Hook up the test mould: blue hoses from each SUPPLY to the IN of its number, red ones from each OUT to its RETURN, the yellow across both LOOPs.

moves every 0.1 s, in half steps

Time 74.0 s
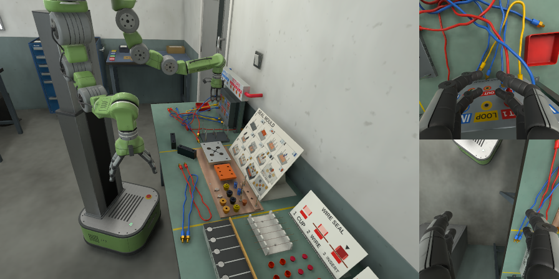C531 R445646419500600500593500536126t518426647i518574647m482574647r482426647e394601475 L522658625498600500491500600023t518519647i518481646m482480647r482520647e449598604

L514584445500514498500
L511586453500512498500
L511582457500510496500
L512570463500510496500
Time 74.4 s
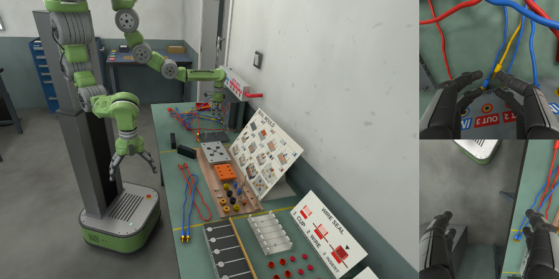C531 R444646420500600500593500536126t518426647i518574647m482574647r482426647e394601475 L526677614499600500500500600023t518519647i518481646m482480647r482520647e451602599

L519540481
L522514497
L514502503
L502500502
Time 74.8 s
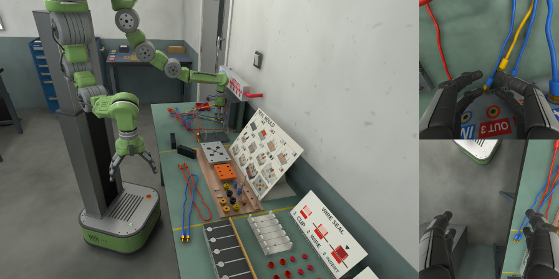C531 R445646420500600500593500536126t518426647i518574647m482574647r482426647e394601475 L530681613500600500502500600023t518519647i518481646m482480647r482519647e456600599

hold
hold
L496510502500500502500t500496500i500504500m500505500r500496500
L494522502500500506500t500495500i500505500m500506500r500495500
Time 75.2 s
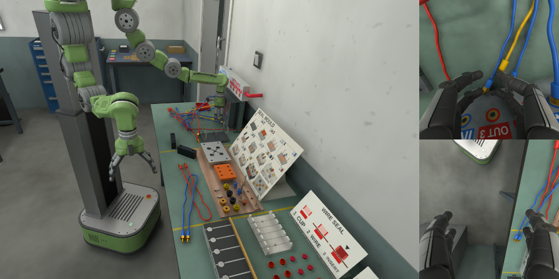C531 R444646420500600500593500536126t518426647i518574647m482574647r482426647e394601475 L529682613499600500502500600021t518519647i518481647m482481647r482519647e456600599

L494526502t500495500r500495500
L496522500500502502500t500495500i500505500m500505500r500495500
L496514494500506502500t500496498i500505498m500506498r500495498
L499504488500510500500t500490496i500514494m500515494r500486494
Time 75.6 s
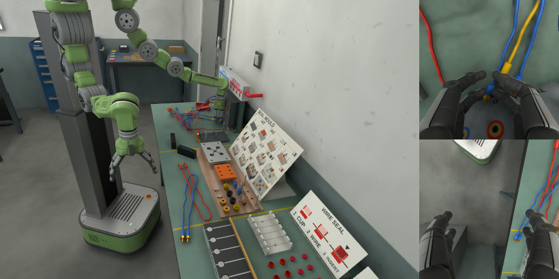C531 R445646420500600500593500536126t518426647i518574647m482574647r482426647e394601475 L529687612496600500505500600007t518512646i518488646m482489646r482512646e459598600

L499500484500512500500t500498499i500502499m500503499r500498499
L499498480500512500500t500496499i500505499m500506498r500493498
L499498480500512500500t500499500r500495498
L499500484500512500500
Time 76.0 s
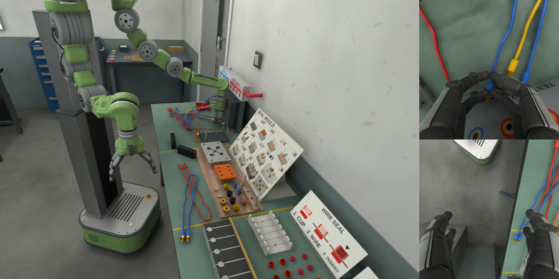C531 R444646420500600500593500536126t518426647i518574647m482574647r482426647e394601475 L529687609496600500514500599000t518508645i518493644m482493645r482509645e459599598

L499500490t500504502i500495502m500495502r500503502
L498500496m500493502
Lm500493503r500503503
Li500498501m500497501r500502502
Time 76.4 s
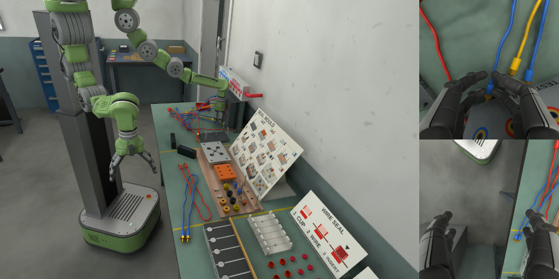C531 R445646420500600500593500536126t518426647i518574647m482574647r482426647e394601475 L529687608496600500516500599006t518511646i518489646m482487647r482512647e459599597

Lm500501500
Lt500506500i500494500m500496499r500506500
Lt500508500i500492500m500493499r500509499
Lm500493500r500509499
